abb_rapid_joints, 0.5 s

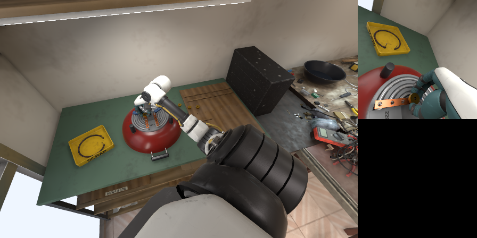R joints 14 30 100 42 -77 -15, 499 -348 143, 0 0 -100, 93 37 0, 16, tips 14 30 124, 24 62 126, 6 61 125, -10 41 58, -21 40 53. Torso joints 455. Base. Head -51 51. Camera 39 -65 732, 40 -49 -78, -78 -63 0
MoveAbsJ [14.0,30.4,100.1,42.0,-77.1,-15.2], vmax, fine, tool0;
g_MoveTo 16.3;
Set_thumb [14.1,30.4,124.1];
Set_index [24.1,62.3,125.6];
Set_middle [6.1,61.1,124.8];
Set_ring [-9.6,40.9,58.4];
Set_little [-21.3,40.4,52.7];
Set_torso [455.0];
Set_base [0.0,0.0,0.0];
Set_head [-51.0,50.9];

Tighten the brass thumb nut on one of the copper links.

MoveAbsJ [15.9,9.3,98.1,-13.5,-84.8,37.6], vmax, fine, tool0;
g_MoveTo 1.3;
Set_thumb [17.0,43.6,120.9];
Set_index [22.0,54.1,122.8];
Set_middle [6.0,55.4,122.9];
Set_ring [-10.6,42.3,55.6];
Set_little [-21.2,40.9,51.3];
Set_base [0.1,-0.2,0.0];
